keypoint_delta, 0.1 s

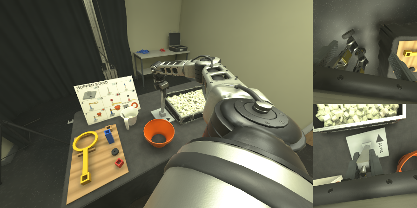R 53 401 625, 24 96 12, 46 0 -89, 20. L -375 310 -145, 0 100 0, -20 0 98, 110. Base. Camera 616, 0 61 79, 100 0 0

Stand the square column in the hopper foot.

R500502500508500482490500517 L500500500 B500500500
